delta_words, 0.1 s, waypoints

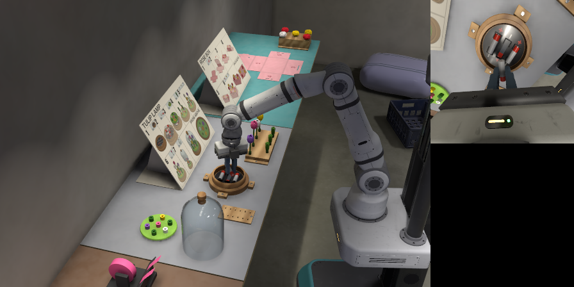R 45 1120 1490, -1 100 -1, 95 1 31, 13. Camera 1209, -1 56 83, 100 1 0

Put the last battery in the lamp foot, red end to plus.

R left 5 down 10 away 25 cw 25 close 13
